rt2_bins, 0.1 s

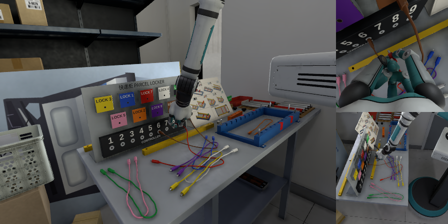R 623 278 105, 57 2 -82, -68 -54 -49, 24, tips 0 16 123, 12 -1 146, -14 -20 77, 12 -15 99, -11 0 145. Base. Camera -134 502 386, 94 -23 -27, -25 -97 -7

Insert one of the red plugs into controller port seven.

0 137 131 119 129 121 126 205 128 128 128 128 128 128 128 128 128 128 128 128 128 128 128 128 128 128
